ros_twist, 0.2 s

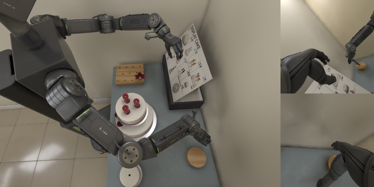R 527 -534 153, 8 21 -97, 49 -86 -15, 81, tips 13 -31 89, 17 110 90, 3 111 91, -10 111 88, -25 104 71. L 579 -193 417, 2 -58 -81, -12 81 -58, 44, tips 13 -11 105, 20 -68 106, 5 -67 105, -8 -34 55, -18 -33 50. Base. Camera 226 -547 953, 17 43 -89, 87 -48 -7

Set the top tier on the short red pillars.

right_twist: {linear: {x: 0.005, y: -0.001, z: -0.003}, angular: {x: 0.00, y: 0.00, z: 0.00}}
right_gripper: {position: 0.081}
right_thumb: {thumb_x: 0.000, thumb_y: 0.000, thumb_z: 0.000}
right_index: {index_x: 0.000, index_y: 0.000, index_z: 0.000}
right_middle: {middle_x: 0.000, middle_y: 0.000, middle_z: 0.000}
right_ring: {ring_x: 0.000, ring_y: 0.000, ring_z: 0.000}
right_little: {little_x: 0.000, little_y: 0.000, little_z: 0.000}
left_twist: {linear: {x: 0.007, y: -0.005, z: -0.001}, angular: {x: -0.02, y: -0.01, z: 0.00}}
left_gripper: {position: 0.045}
left_thumb: {thumb_x: 0.000, thumb_y: 0.000, thumb_z: 0.000}
left_index: {index_x: 0.000, index_y: 0.000, index_z: 0.000}
left_middle: {middle_x: 0.000, middle_y: 0.000, middle_z: 0.000}
left_ring: {ring_x: 0.000, ring_y: 0.000, ring_z: 0.000}
left_little: {little_x: 0.000, little_y: 0.000, little_z: 0.000}
cmd_vel: {linear: {x: -0.107, y: 0.060}, angular: {z: -0.16}}
